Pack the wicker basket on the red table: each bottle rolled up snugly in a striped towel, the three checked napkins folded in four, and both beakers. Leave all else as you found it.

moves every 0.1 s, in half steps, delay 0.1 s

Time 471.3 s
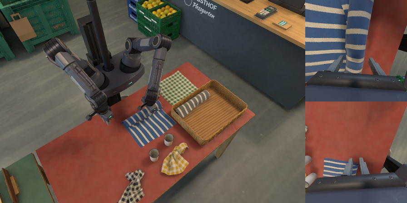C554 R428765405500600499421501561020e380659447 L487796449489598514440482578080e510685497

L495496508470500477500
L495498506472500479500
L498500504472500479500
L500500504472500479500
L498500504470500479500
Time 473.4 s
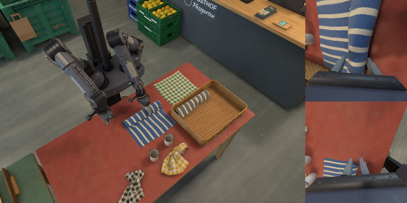C554 R428765405500600499421501561020e380659446 L487800448525591468445541573052e447676490

L500500504500500500490
L497504510508498505490
L500496504511498509490
L504492498513500512500
L506490497517500514500
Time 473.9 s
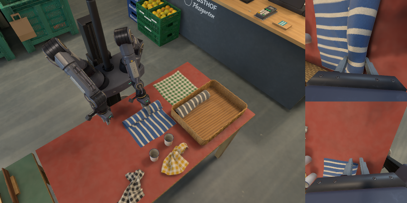C554 R428765405500600499421501561020e380659446 L487800449523593472443536574051e462672491

L504492498520500516500
L504494498522500519500
L502494498522500519500
L500496498522500519500
L502496498522500519500
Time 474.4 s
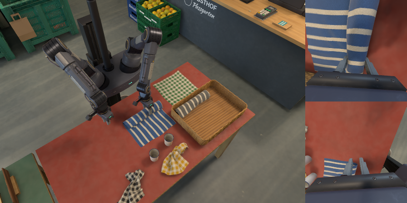C554 R428765405500600499421501561020e380659447 L488798447506600494439508579051e503679497

L502496498522502519500
L502496498522500519500
L502498496522500517500
L500498498524500519500
L502498498524500519500
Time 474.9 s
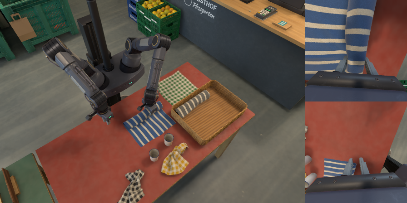C554 R428765405500600499421501561020e380659447 L489798446488598516440480578051e512691494

L502498498522500519500
L502498498522500517500
L504500498524500517500
L504500496524500519500
L502502498520500516500
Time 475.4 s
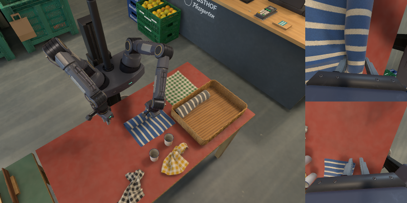C554 R428765405500600499421501561020e380659447 L490798445471588538446452570051e514705487

L500504500515500512500
L500504502508500505500
hold
hold
L500498502500500500500
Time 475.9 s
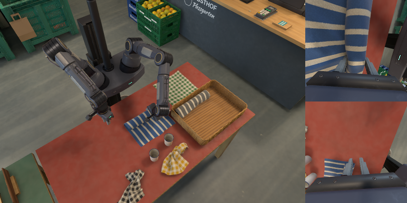C554 R428765405500600499421501561020e380659447 L491798444464581546451442564052e514710485

hold
hold
hold
L500498502
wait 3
L500500504500500500510
L500500504500500500507
hold
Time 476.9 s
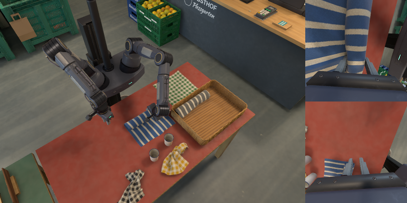C554 R428765405500600499421501561020e380659447 L491798444464581546451442565051e514710485

hold
hold
hold
hold
hold
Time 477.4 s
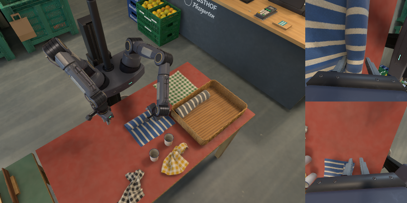C554 R428765405500600499421501561020e380659447 L491798444464581546451442564058e514710485

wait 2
L500498500
L502492498
L504486496
L505486494
L502490496
L502494498
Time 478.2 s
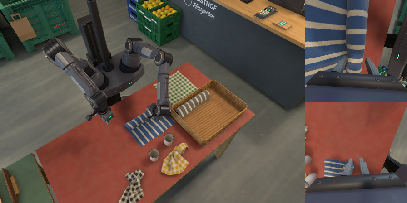C554 R428765405500600499421501561020e380659447 L492795443464581546451442564058e514710484

hold
hold
L498500504494500495520
L497500506487500490500
L497498506480500484500
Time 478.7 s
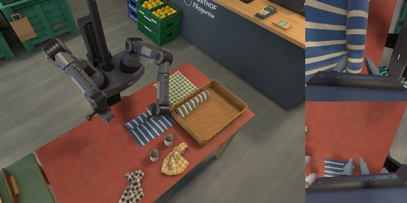C554 R428765405500600499421501561020e380659447 L492795443467584542449446567058e514706486

L497498506474500479500
L498498504470500479500
L500498504470500479500
L500498504470500477500
L500496504472500477500
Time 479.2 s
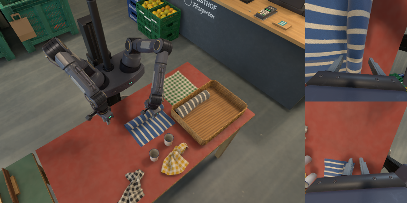C554 R428765405500600499421501561020e380659447 L491795443487597518441477577078e512690494

L500496504472500479500
L498496504470500479500
L498498504470500479500
L498500504470500479500
L500502504470500477500
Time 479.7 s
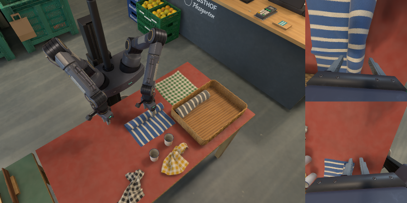C554 R428765405500600499421501561020e380659447 L491795444507599491439512579078e501677498

L500502504472500477500
L498502502472500479500
L498502502474500481500
L498510502481500488500
L500512498491500493500
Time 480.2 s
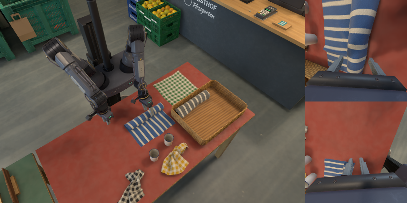C554 R428765405500600499421501561020e380659447 L490797444524592468444540573078e466671492

L507510495496500496500
L508508497
L504506500
hold
hold
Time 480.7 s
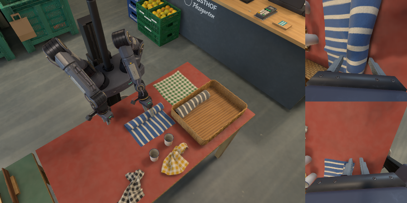C554 R428765405500600499421501561020e380659446 L491799443526591467445542572078e454675488

hold
L502500498498500500460
L502500496498498500460
L502498500498500500460
hold
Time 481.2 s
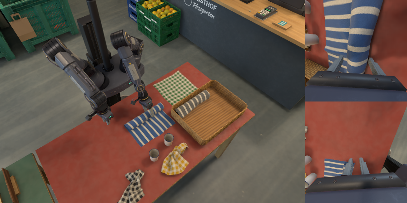C554 R428765405500600499421501561020e380659447 L492799443526591466445543572064e451677488

L500500502500500500460
L500504504502498500490
L495512509508500505490e600484503
L497502506509500509490e677476522
L504492500513500512500
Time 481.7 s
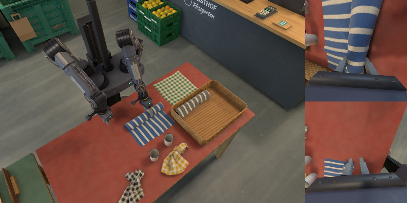C554 R428765405500600499421501561020e380659446 L491800443524592470444538573051e470673490

L506490499518500516500
L502490500522500519500
L500492500522500519500
L500494500522500519500
L500494500524500519500
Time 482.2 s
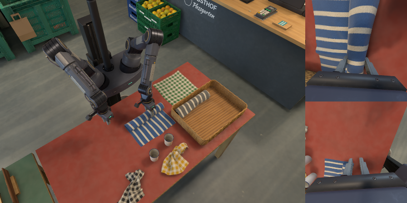C554 R428765405500600499421501561020e380659447 L492799443507599491439512578051e503680496

L500494500522500519500
L500494500522500519500
L502494500522500519500
L500490500522500517500
L500492500522500519500
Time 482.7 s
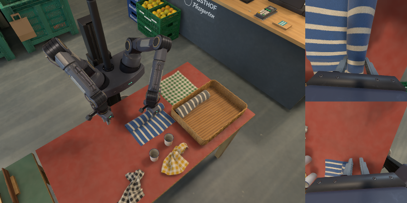C554 R429765405500600499421501561020e380659447 L492798442489598514440482578051e513691494

L500494500524500519500
L500496500524500519500
L500496500522500517500
L502496500522500519500
L502496500522500519500
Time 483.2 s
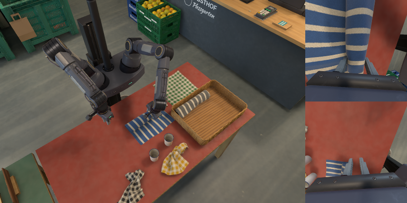C554 R428765405500600499421501561020e380659447 L493798442472589535446455571051e515704488

L502498500521500514500
L500500500517502510500
L500500502509500507500
hold
L500496502500500500500
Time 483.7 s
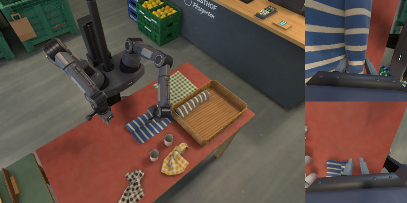C554 R428765405500600499421501561020e380659447 L493798441464581546451441564051e514713483

L500496502
hold
hold
L500500502500500500510
L500500502500500500507
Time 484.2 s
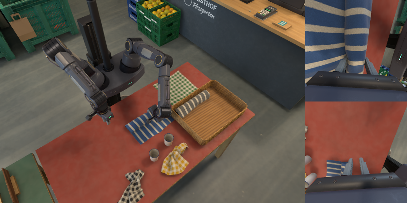C554 R428765405500600499421501561020e380659447 L493798441464581546451442564051e514713483

hold
hold
hold
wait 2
L500496502
L502492500
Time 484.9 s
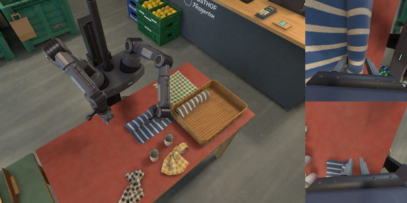C554 R428765405500600499421501561020e380659447 L493798441464581546451441564058e514713483

L504488496
L507486495
L505486494
L502490496
L502494498
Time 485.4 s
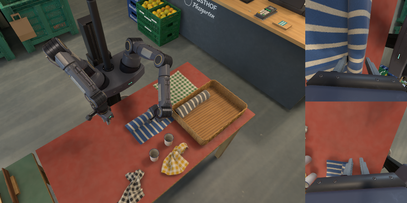C554 R428765405500600499421501561020e380659447 L494795440464581546451442564058e513713483

hold
hold
L498500504494500495522
L498500504487500488500
L500498504480500484500
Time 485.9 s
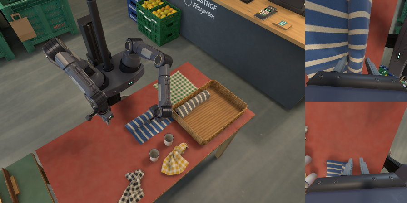C554 R429765405500600499421501561020e380659447 L494795440466583544449445566060e514709484

L497498506474500481500
L497498506470500479500
L498498504470500479500
L498498504470500477500
L500498504472500477500
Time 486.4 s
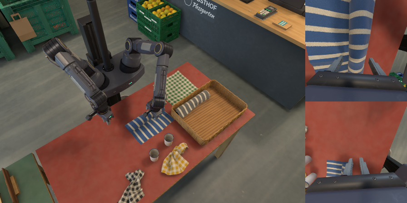C554 R428765405500600499421501561020e380659447 L494795440482595524442470576080e514696491

L498496504472502479500e485454524
L500496504470500479500
L500498504470500479500
L498500504472500477500
L498502504472500477500
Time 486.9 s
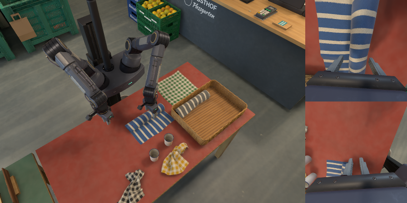C554 R429765405500600499421501561020e380659447 L493795441505600494439508579080e504680497

L498500504470500479500
L500500502470500479500
L498502502474500481500
L500508500481500488500
L502512498491500493500
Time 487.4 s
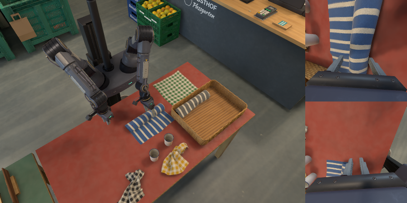C554 R428765405500600499421501561020e380659447 L493796441524592469444539573080e477672492

L504514498
L504512496
L504506498498500500500
hold
hold
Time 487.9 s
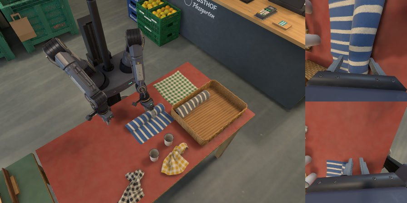C554 R429765405500600499421501561020e380659447 L494799440525591466445542572080e470674489

hold
L502500502500500500460
L504500500500498498460
L504498500500498498460
L502498500498500500460
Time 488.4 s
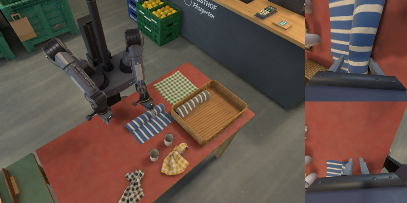C554 R428765405500600499421501561020e380659447 L494800440526591467445542572060e471674489

L500498502498500500460
L500498502500500500490
L502494500504500502490e532498506
L502494502511500507490e557496512
L500494502517500514500
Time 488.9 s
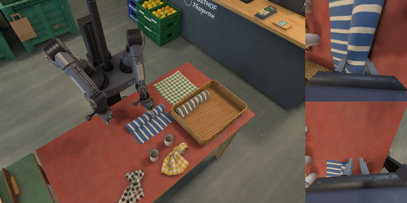C554 R428765405500600499421501561020e380659447 L494799440524593471443538573052e477674490

L500492502520500518500
L502492502524500519500
L500492500522502519500
L498494500522502519500
L500490500522500519500
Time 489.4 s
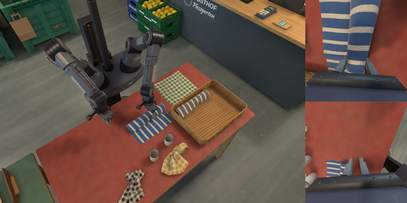C554 R428765405500600499421501561020e380659447 L494798440506600493439510579052e504682495

L500490500522500519500
L500492500522500519500
L500496500522500517500
L500496500522500517500
L500494500524500519500
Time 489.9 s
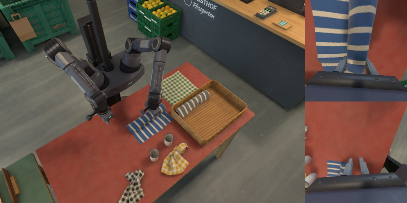C554 R428765405500600499421501561020e380659447 L494798439488598516440481578052e512693492

L502494500524500519500
L502496500524500519500
L500498500522500517500
L500496500522500517500
L500496500522500519500
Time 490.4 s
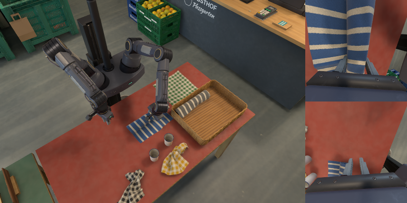C554 R428765405500600499421501561020e380659447 L495798439472588537446453570052e513706485

L502498500519500514500
L502500502513500510500
L500498502508500505500
hold
hold
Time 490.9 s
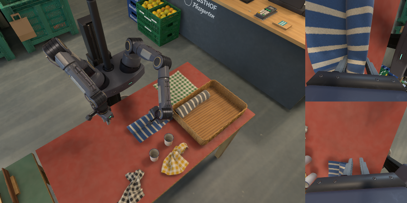C554 R428765405500600499421501561020e380659447 L495798438465581546450442564052e512715481

hold
hold
L500502504500500500510
L500502504500500500507
hold
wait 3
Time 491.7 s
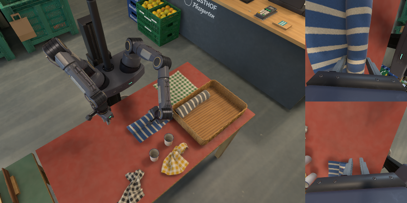C554 R428765405500600499421501561020e380659447 L495798439465581546450442564059e512715481

L500496502
L502494500
L502490496
L505486494
L505486494
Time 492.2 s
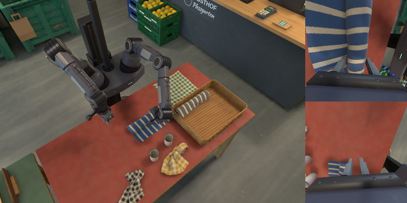C554 R428765405500600499421501561020e380659447 L496797438465581547450442564059e512715481

L504488496
L502492498
hold
hold
L500500504494500495521
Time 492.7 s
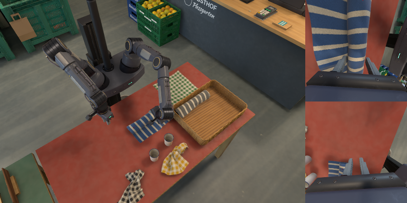C554 R428765405500600499421501561020e380659447 L496795437465581546450442564059e511715481

L500500504487500490500
L500498504479500486500
L498498504474500481500
L497498506470500479500
L497498506470500477500
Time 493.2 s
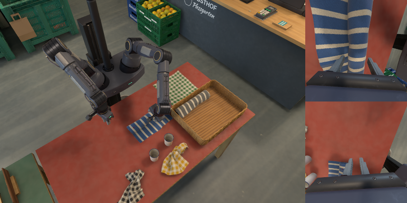C554 R428765405500600499421501561020e380659447 L496795437476592532444460572080e513701488

L500498504470500477500
L500496504470500479500
L498496504470500479500
L498496504470500479500
L498498504472500479500
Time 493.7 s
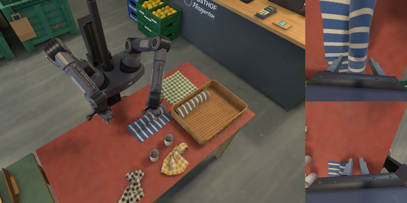C554 R428765405500600499421501561020e380659447 L496795438497600505439494579080e508685495

L500500504472500479500
L500502502470500477500
L498502502470500477500
L496502502472500479500
L498502502474500481500
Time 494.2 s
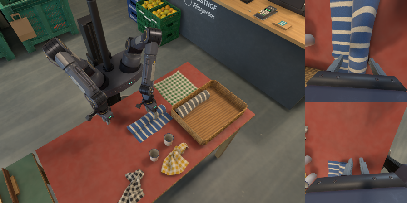C554 R428765405500600499421501561020e380659447 L495796438517596478441528576080e489674494

L500506500481500486500
L502512498489500493500
L506514497
L504512498
L504506500
